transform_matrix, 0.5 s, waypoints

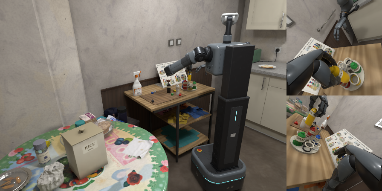R 707 -161 135, 7 28 -96, 26 92 29, 96, tips 17 -13 122, 29 106 123, 6 107 125, -18 107 121. L 522 86 214, 1 1 -100, -90 43 0, 32, tips 17 -22 123, 26 -70 125, 6 -70 124, -13 -42 57. Base. Camera -1325 985 762, 91 -18 -37, -21 -98 -5
right matrix: -0.963 0.261 0.073 0.707 0.271 0.921 0.279 -0.161 0.006 0.288 -0.958 0.135; gripper: 0.096; thumb: 0.017 -0.013 0.122; index: 0.029 0.106 0.123; middle: 0.006 0.107 0.125; ring: -0.018 0.107 0.121
left matrix: -0.429 -0.903 0.010 0.522 -0.903 0.429 0.012 0.086 -0.015 -0.004 -1.000 0.214; gripper: 0.032; thumb: 0.017 -0.022 0.123; index: 0.026 -0.070 0.125; middle: 0.006 -0.070 0.124; ring: -0.013 -0.042 0.057
base: 0.000 0.000 0.000

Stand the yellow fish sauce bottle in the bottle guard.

right gripper: 0.095
left matrix: -0.450 -0.893 0.004 0.517 -0.893 0.450 0.003 0.071 -0.004 -0.002 -1.000 0.154; gripper: 0.017; thumb: 0.018 -0.037 0.120; index: 0.025 -0.061 0.123; middle: 0.006 -0.061 0.122
